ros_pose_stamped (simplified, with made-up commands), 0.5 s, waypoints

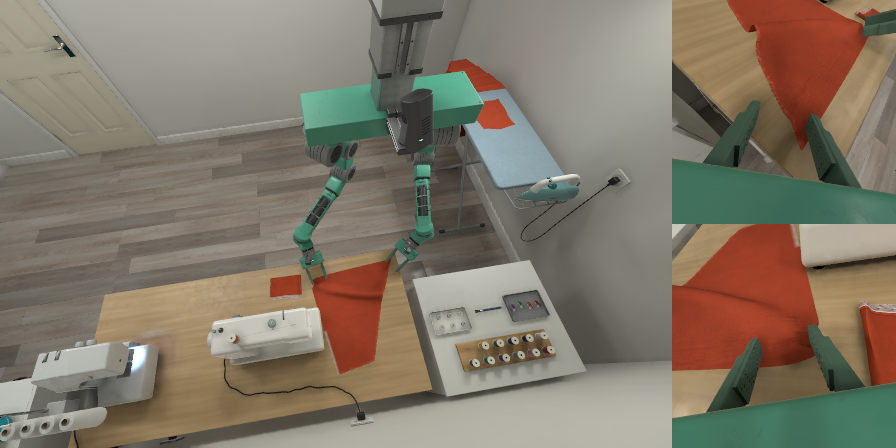R 357 -349 20, 79 20 -58, 24 -97 0, 60. L 343 21 21, 43 -69 -58, -85 -53 1, 60. Base. Camera 783 -279 1377, -47 4 -88, 16 99 -4
right_pose: {position: {x: 0.3574, y: -0.3485, z: 0.0201}, orientation: {x: -0.881, y: -0.107, z: -0.457, w: 0.057}}
right_gripper: {position: 0.0603}
left_pose: {position: {x: 0.3433, y: 0.0209, z: 0.0213}, orientation: {x: 0.777, y: -0.430, z: 0.400, w: 0.226}}
left_gripper: {position: 0.0604}
base: {forward: 0.0000, left: 0.0000, turn_left: 0.000}

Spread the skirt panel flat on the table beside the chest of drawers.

right_pose: {position: {x: 0.3715, y: -0.3007, z: 0.1533}, orientation: {x: -0.855, y: -0.246, z: -0.449, w: 0.085}}
left_pose: {position: {x: 0.3597, y: 0.0391, z: 0.1539}, orientation: {x: 0.753, y: -0.469, z: 0.391, w: 0.246}}
base: {forward: -0.0001, left: -0.0001, turn_left: 0.000}
